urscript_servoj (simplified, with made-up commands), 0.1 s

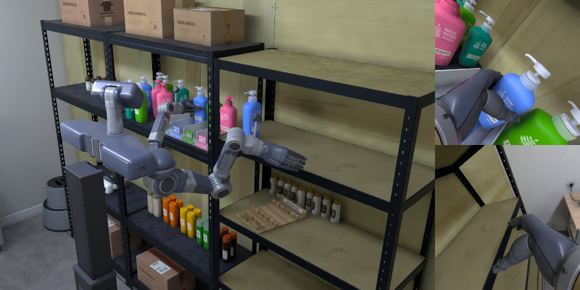R joints 6 72 33 109 -29 -97 43, 504 -478 489, 88 4 -48, 4 -100 0, 96, tips 15 -12 123, 21 106 124, 4 106 126, -12 106 122, -28 105 102. L joints 8 63 17 70 5 -55 64, 762 356 450, 85 -47 -23, -48 -88 2, 80, tips 14 2 125, 20 -93 126, 4 -95 125, -13 -95 122, -28 -93 108. Torso joints 830. Base. Camera -737 -1423 1139, 63 69 -37, 74 -67 0
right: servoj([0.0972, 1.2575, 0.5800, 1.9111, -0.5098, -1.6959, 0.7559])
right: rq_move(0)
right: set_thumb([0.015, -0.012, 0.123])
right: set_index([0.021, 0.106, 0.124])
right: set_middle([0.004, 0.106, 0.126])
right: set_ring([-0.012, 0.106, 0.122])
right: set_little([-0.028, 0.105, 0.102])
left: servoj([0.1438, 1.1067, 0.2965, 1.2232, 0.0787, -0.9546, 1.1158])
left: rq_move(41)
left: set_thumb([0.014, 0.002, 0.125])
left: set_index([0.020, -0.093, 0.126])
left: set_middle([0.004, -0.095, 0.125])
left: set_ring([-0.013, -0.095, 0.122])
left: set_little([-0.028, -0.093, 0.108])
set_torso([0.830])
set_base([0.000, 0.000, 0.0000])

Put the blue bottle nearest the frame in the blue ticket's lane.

right: servoj([0.0989, 1.2579, 0.5814, 1.9142, -0.5080, -1.6985, 0.7530])
right: set_ring([-0.013, 0.107, 0.122])
right: set_little([-0.028, 0.105, 0.101])
left: servoj([0.1420, 1.1010, 0.2980, 1.2179, 0.0786, -0.9474, 1.1182])
left: rq_move(80)
left: set_thumb([0.019, -0.042, 0.121])
left: set_index([0.020, -0.070, 0.126])
left: set_middle([0.004, -0.085, 0.125])
left: set_ring([-0.012, -0.087, 0.122])
left: set_little([-0.028, -0.094, 0.107])
set_base([0.000, 0.000, 0.0002])
